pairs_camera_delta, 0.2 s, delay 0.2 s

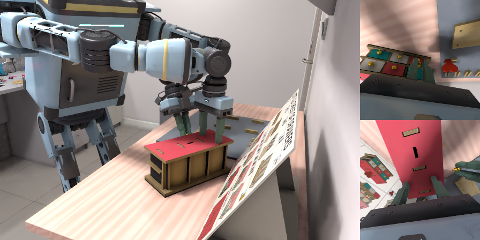R 89 43 816, -3 94 33, -59 -29 76, 57. L 19 45 916, 24 97 -4, 81 -18 56, 12. Base. Camera 426, 3 -94 -33

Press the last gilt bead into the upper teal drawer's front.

R: position x=+1 y=+4 z=-2 rotation rx=+2.0 ry=-0.1 rz=+1.8 | L: position x=+13 y=+7 z=-17 rotation rx=-1.1 ry=-0.6 rz=-0.6 grip=-12 | base forward=+0 left=+0 turn_left=+0.0
